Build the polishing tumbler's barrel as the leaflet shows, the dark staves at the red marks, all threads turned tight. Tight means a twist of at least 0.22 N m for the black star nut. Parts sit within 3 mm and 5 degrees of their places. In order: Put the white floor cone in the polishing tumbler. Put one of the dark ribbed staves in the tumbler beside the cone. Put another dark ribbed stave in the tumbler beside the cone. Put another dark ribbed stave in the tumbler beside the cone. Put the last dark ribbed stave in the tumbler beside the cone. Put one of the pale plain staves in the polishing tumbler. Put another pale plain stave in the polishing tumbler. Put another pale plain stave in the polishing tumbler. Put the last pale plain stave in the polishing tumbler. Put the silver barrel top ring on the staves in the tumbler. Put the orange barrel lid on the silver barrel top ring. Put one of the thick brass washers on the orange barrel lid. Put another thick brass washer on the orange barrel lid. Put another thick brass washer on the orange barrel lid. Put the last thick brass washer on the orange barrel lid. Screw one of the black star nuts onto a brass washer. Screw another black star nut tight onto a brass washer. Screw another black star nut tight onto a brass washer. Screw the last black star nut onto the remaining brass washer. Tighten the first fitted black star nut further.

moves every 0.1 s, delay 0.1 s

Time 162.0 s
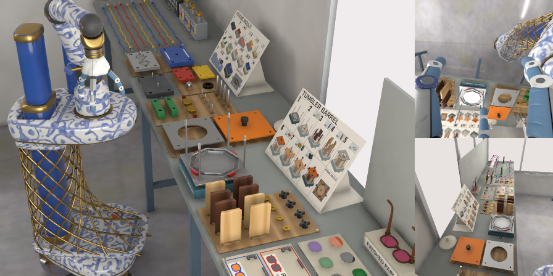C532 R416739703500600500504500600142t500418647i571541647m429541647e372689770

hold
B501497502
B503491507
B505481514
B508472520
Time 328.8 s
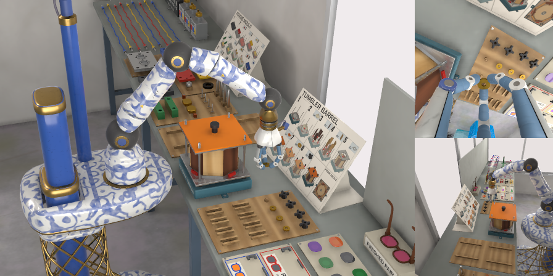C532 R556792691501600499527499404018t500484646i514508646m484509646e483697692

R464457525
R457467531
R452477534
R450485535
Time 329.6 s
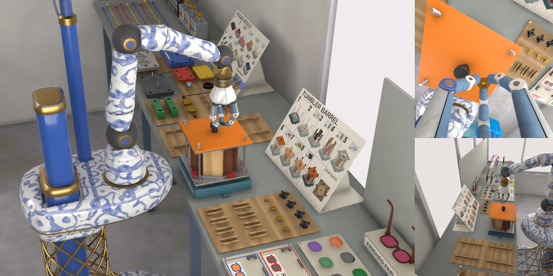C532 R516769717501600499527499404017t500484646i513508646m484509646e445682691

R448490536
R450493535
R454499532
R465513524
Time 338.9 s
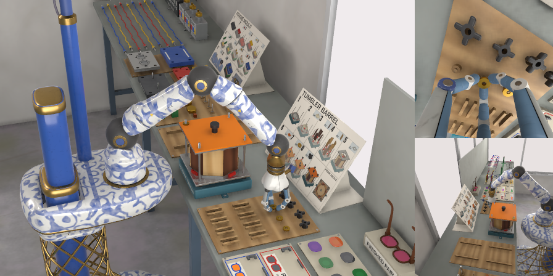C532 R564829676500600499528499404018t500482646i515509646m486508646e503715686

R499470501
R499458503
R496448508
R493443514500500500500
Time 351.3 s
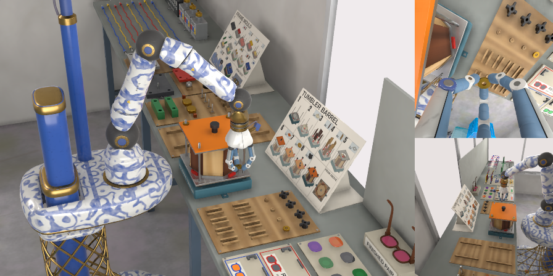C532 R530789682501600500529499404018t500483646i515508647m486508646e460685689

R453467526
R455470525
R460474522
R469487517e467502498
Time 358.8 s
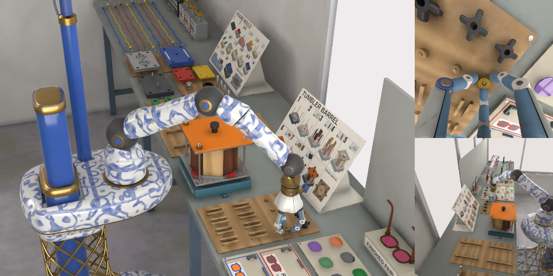C532 R573831649499600499531500405025t500480646i517510647m482510647e509726673

Rt500504500i496498500m504498500
Rt500501500i499500499m501500499
Rt500503498i495497497m505497497
Rt500506497i491495495m509495495
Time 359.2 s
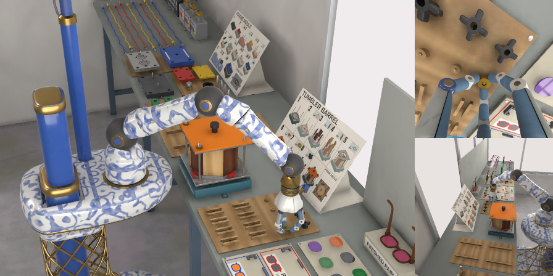C532 R573831649499600499531500405021t500482647i516509647m484509647e509726673

Rt500507497i489494495m511494495
Rt500507497
hold
hold
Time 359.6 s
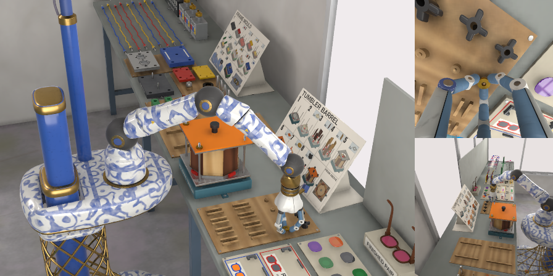C532 R573831649499600499531500405018t500483646i515508646m485509646e509726673

R500497500
R500493500
R500488500
R499483501
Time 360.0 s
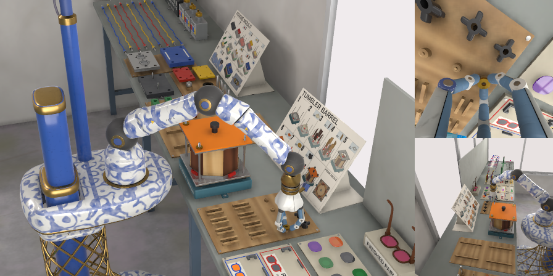C532 R574829649500600499531500405018t500483646i515508646m485509646e508725674

R496472506500501500500
R493462513500502500500
R487459525500503500500
R482459535500505500500
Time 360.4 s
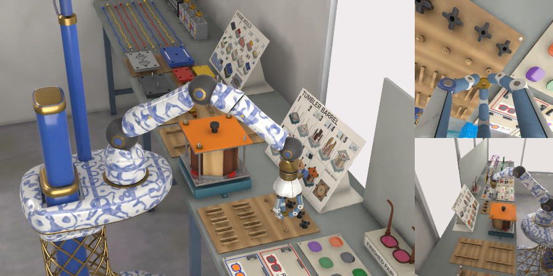C532 R571815653500600499529499404018t500483646i515508646m485509646e504718676

R479461543500506501500
R477464545500506501500
R477466545500506501500
R477466546501506501500
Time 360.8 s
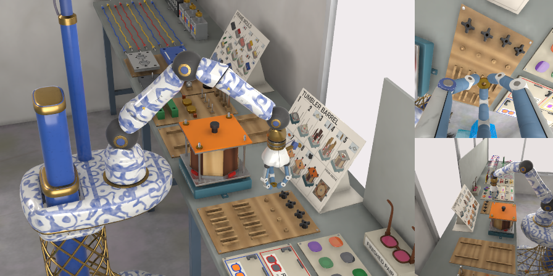C532 R561799671501600499521499402018t500483646i515508646m485509646e491702687

R477466547501506501500
R476466547500506501500
R476466546500506501500
R477467545501506501500
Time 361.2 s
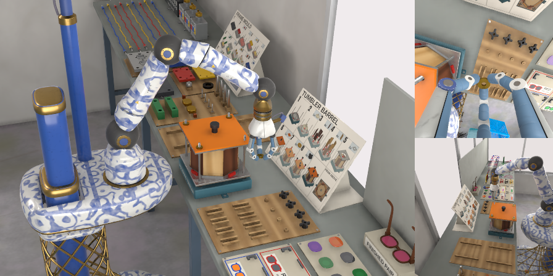C532 R550784691500600499511499401018t500483646i515508646m485509646e476692694

R479469542501506501500
R481475538500505501500
R486489529500504501500i490496496m510494495
R490503521
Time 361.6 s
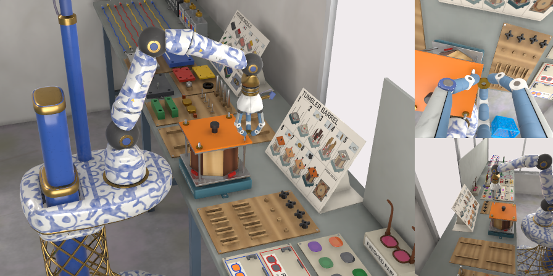C532 R540772709500600499503499400018t500483646i515508646m485508646e463687698

R495510511501501500500
R498512503501501500500
R500508500
R500503500
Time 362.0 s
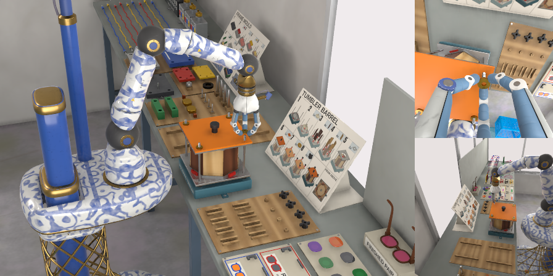C532 R538776712500600500501500400018t500483646i514508646m485508646e463687698

hold
hold
hold
R501503500
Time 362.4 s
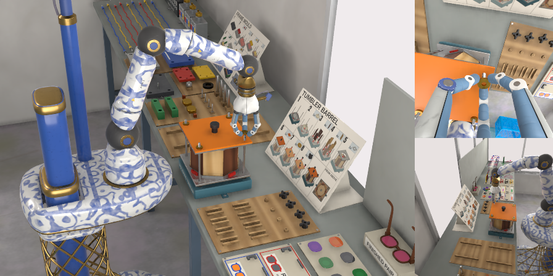C532 R538776712500600500501500400018t500483646i514508646m485508646e463687698

R501506501
R501507501
R501507500
R500507500
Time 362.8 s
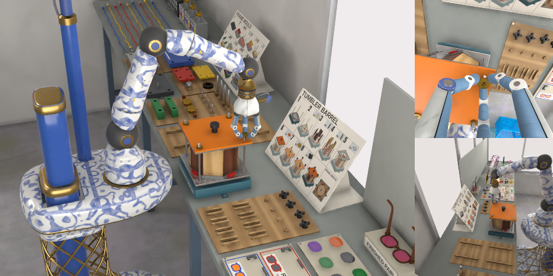C532 R539779712500600500501500400018t500483646i514508646m485508646e464687699

R500507500
R500505500
hold
hold
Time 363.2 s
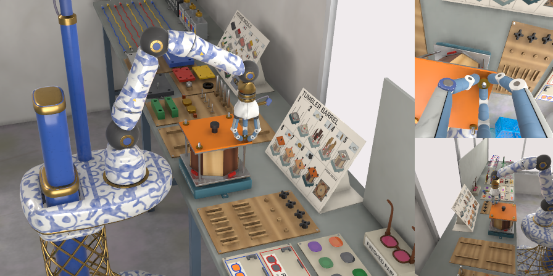C532 R539781712500600500501500400018t500483646i514508646m485508646e465688699

R500500500
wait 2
Rt500505498i493496496m508496496
Rt500502499i498499499m503499499
Rt500499500i501500500m499500500
Ri501501500m499500500
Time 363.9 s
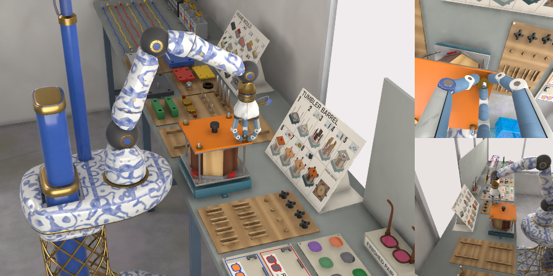C532 R539781712500600500501500400019t500482646i515508647m484509646e465688699

Rt500498500i501501500m498501500
Rt500498500i502501500m498501500
Rt500495500i506503500m496503500
hold
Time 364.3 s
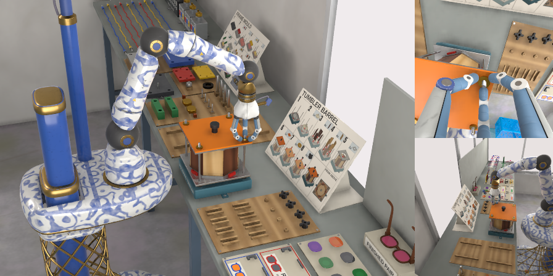C532 R539781712500600500501500400024t500480646i517510647m482510647e465688699

hold
Rt500498500
Rm499501500
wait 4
R500494500t500497500i503502500m497502500
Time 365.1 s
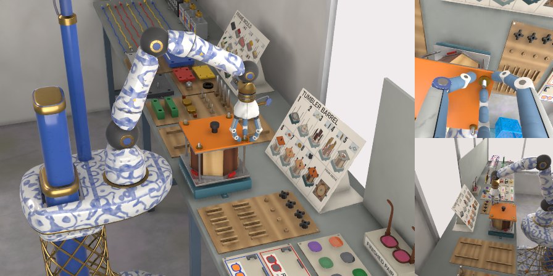C532 R539781712500600500501500400034t500475646i522512647m478512647e465688699

R500487500t500492500i507504500m493504500
R501476499500497500500
R504470498499491500500
R510477495500478500500
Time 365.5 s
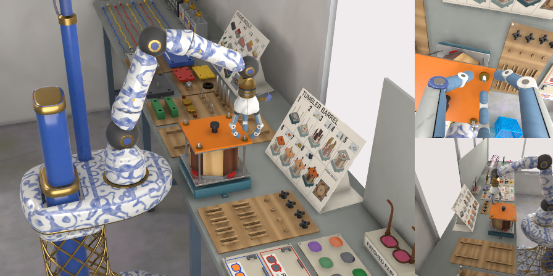C532 R539775712500600500503500400046t500469646i527515647m473515647e463687698

R517488492500465501500
R521501490500458501500
R521511490500456500500
R521516489500455500500e521509492
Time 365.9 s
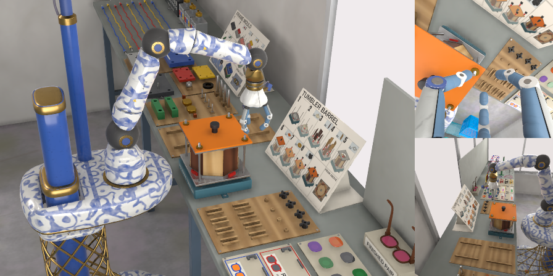C532 R545770709499600500548500412050t500467646i529516647m471516647e468689698

R521517489500455500500
R521518489501455500500
R520518490501455499500
R521519490500455499500
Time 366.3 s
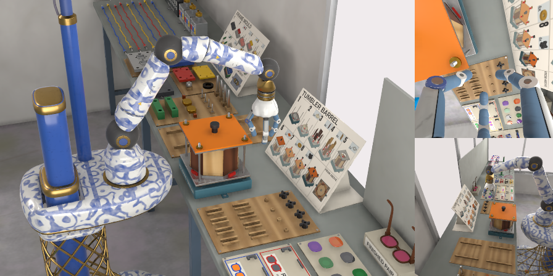C532 R555777705499600500593501463050t500467646i529516647m471516647e478693695

R521521490500455500500
R521524490500456500500
R520527490500456499500
R520533490500456499500
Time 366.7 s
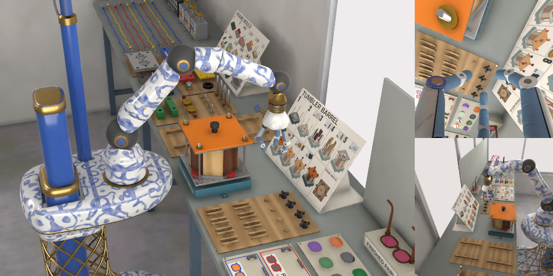C532 R565787701499600500595501531050t500467646i529516647m471516647e488700691

R520540490500456500500
R518547492500463500500
R513550494500472499500
R507547496500482499500
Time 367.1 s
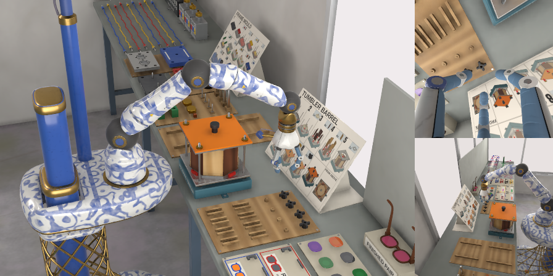C532 R573804697499600499558501581050t500467646i529516647m471516647e499711686

R503541498500491499500
R501529499
R500516500
R499507500
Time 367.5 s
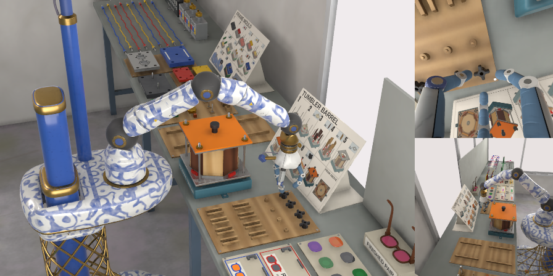C532 R576822696500600500543501590050t500467646i529516647m471516647e506719684

hold
R500500500
hold
hold
R501505500
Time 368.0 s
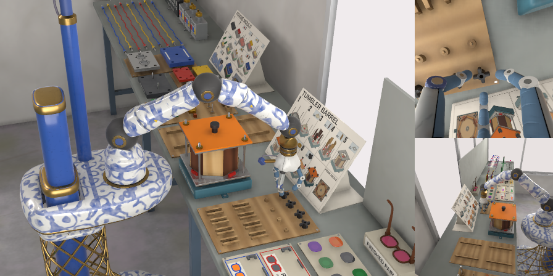C532 R575824696500600499543500590050t500467646i529516647m471516647e506720685

R501511500501500500500
R501513500
R500512500
R499507500
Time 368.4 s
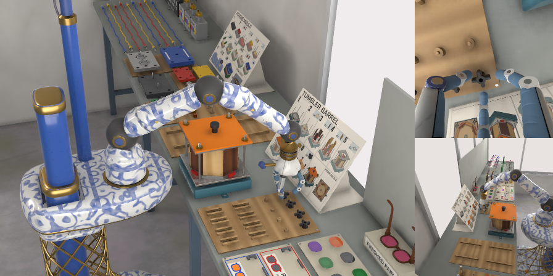C532 R576828696500600500543500590050t500467646i529516647m471516647e508722684

hold
hold
Rt500502501i497499500m503498500
R500500500t500504501i495498500m505497500
Rt500504500
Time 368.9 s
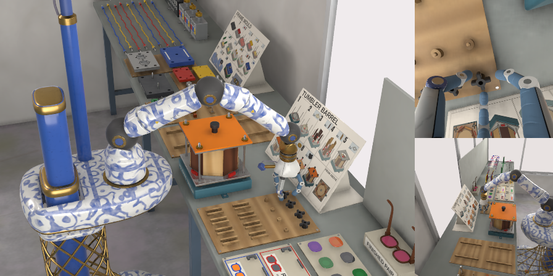C532 R576830696500600500543500590047t500468647i527516647m473516647e508723684

Rt500506500i495497500m505497500
R500500500t500506500i496497500m505497500
Rt500505500i496497500m505497500
Rt500506500i495497500m505497500
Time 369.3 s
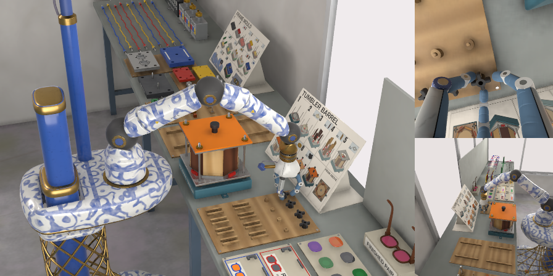C532 R576830696500600500543500590034t500475647i522513647m479512647e508723684

Rt500506500i495497500m505497500
Rt500503500i495497500m502499500
Rt500505498i493496497m507496497
Rt500514493i483490490m518490490
Rt500521488i474485482m527484482
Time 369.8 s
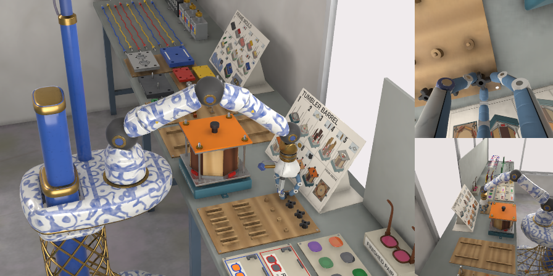C532 R576830696500600500543500590027t500478647i519511648m481511647e508723684

Rt500523487i474484481m527484481
Rt500522488i475484483
hold
Rm526484483
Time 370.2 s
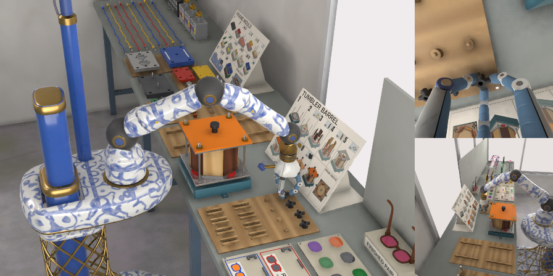C532 R576830696500600500543500590024t500480646i517511646m483510646e508723684

hold
R500499500
R500494500
R500485500
R500472500
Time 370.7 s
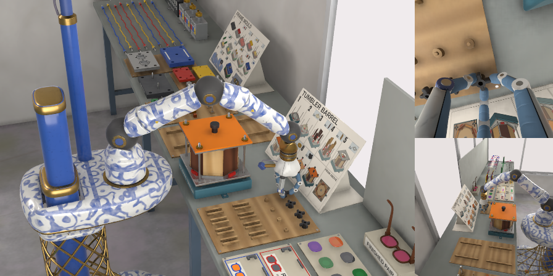C532 R576828696500600500543500590024t500480646i517511646m483510646e508723684

R500459500
R499448500
R498441500
R493439503500502501500
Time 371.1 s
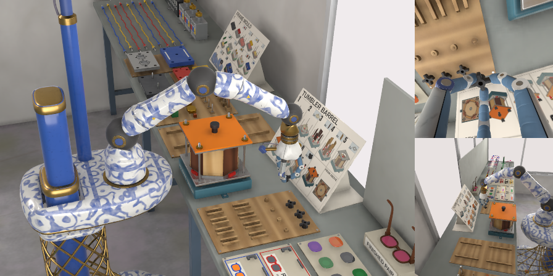C532 R576808696501600500543500590024t500480646i517511646m483510646e502715684

R486440508500504501500i476483484m525483483
R476445513500507500500
R466451518500510500500
R456462522500513501500
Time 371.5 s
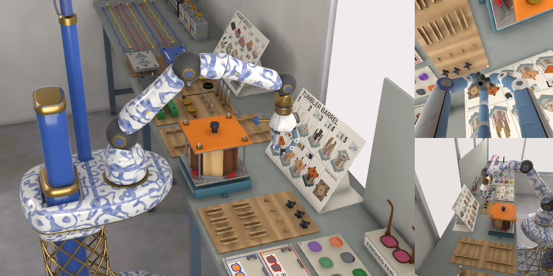C532 R567783700501600500551499586024t500479646i517510646m483510646e491702686

R450472526500515501500
R447480527500515501500
R445486528500516502500
R443488529500517502500
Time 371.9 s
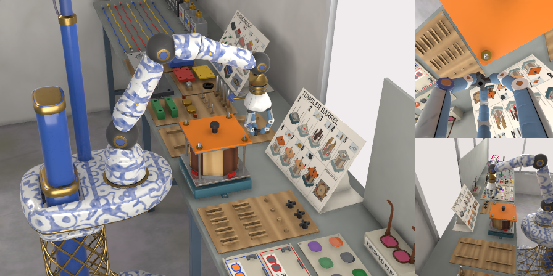C532 R545771710501600500568499573024t500479646i517510646m483510646e471689690

R444489529501517501500
R443489529501517501500
R444489528500516502500
R443489529500516502500i477482484
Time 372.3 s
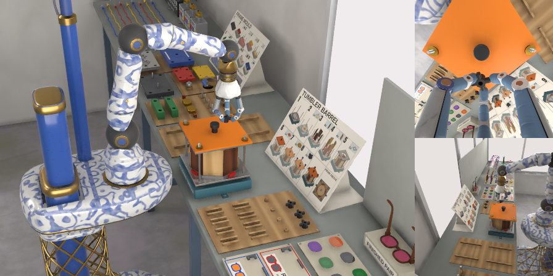C532 R520766722501600500585499553024t500479646i517510646m483510646e449683692

R444490528500517501500
R446492528500516501500
R450498525501515501500
R463513519501511501500
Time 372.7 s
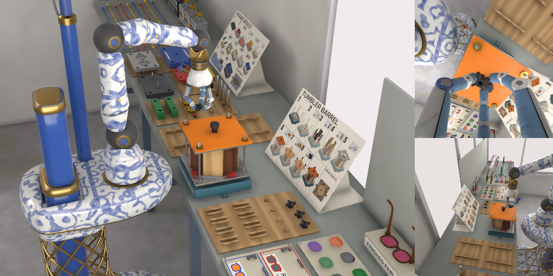C532 R493762734501600500596499528024t500479646i517509646m483510646e427682689

R477526512500507502500
R489525506
R497517502501501501500
R499509500
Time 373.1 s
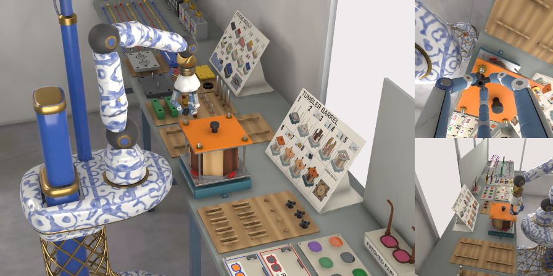C532 R486772738500600500598500522024t500479646i517509646m484510646e427682690

R500503500
Rm524483484
hold
hold
R501503500
